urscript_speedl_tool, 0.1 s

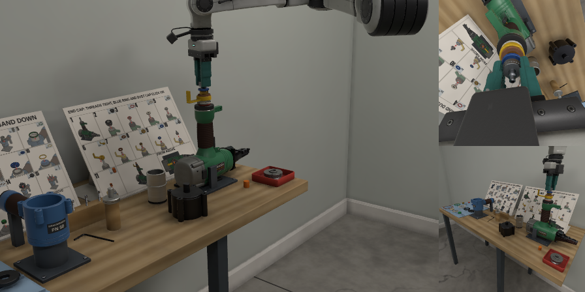R -54 236 1494, 0 100 0, 45 0 -89, 25. Camera 555, -1 28 96, 100 3 0

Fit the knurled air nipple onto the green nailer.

speedl(in_tool([-0.003, -0.003, 0.000, 0.00, 0.00, 0.00]), a=5)
rq_move(156)
